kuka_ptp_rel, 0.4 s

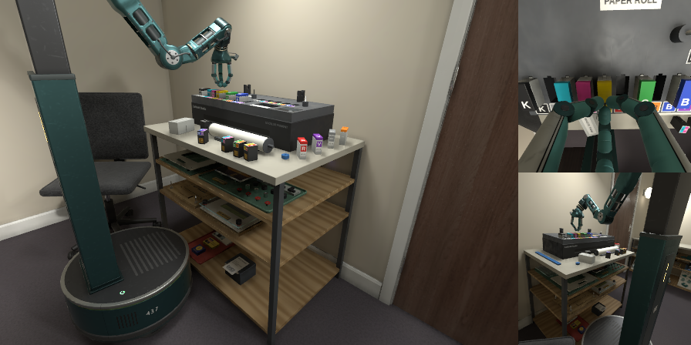R joints 5 29 95 39 -104 126, 540 27 993, 0 0 -100, -42 -91 0, 5, tips 0 -10 152, 10 6 152, -8 5 152. Torso joints 754. Base. Camera -183 -1149 1107, 58 71 -38, 78 -63 2

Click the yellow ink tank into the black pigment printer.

PTP_REL {A1 0.01, A2 -1.19, A3 -1.91, A4 -0.43, A5 2.39, A6 -1.97}
GRIP(6.1)
